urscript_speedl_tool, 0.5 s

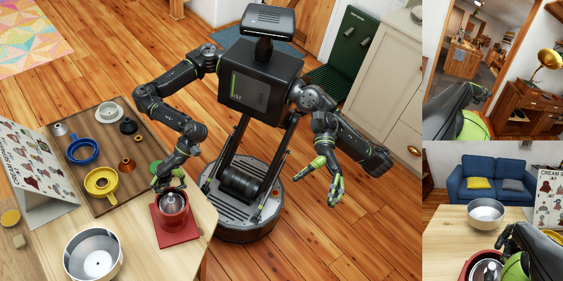R -100 998 617, 10 87 -49, -97 -1 -23, 24, tips 17 20 107, 16 74 108, 7 44 74, -10 41 64, -21 39 58. L 313 824 530, -63 41 -66, -64 20 74, 96, tips 15 12 123, 21 -106 124, 4 -106 125, -13 -107 122, -28 -104 102. Base. Camera 1965, 3 76 65, 100 -3 0

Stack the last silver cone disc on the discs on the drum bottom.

speedl(in_tool([-0.025, 0.023, -0.016, -0.02, 0.00, 0.04]), a=5) # right
rq_move(191) # right
set_thumb([0.000, 0.000, 0.000]) # right
set_index([0.000, 0.000, 0.000]) # right
set_middle([0.000, 0.000, 0.000]) # right
set_ring([0.000, -0.002, 0.002]) # right
set_little([0.000, 0.000, 0.000]) # right
speedl(in_tool([0.000, 0.000, 0.000, 0.00, 0.00, 0.00]), a=5) # left
rq_move(0) # left
set_thumb([0.000, 0.000, 0.000]) # left
set_index([0.000, 0.000, 0.000]) # left
set_middle([0.000, 0.000, 0.000]) # left
set_ring([0.000, 0.000, 0.000]) # left
set_little([0.000, 0.000, 0.000]) # left
set_base([0.000, 0.000, 0.000])
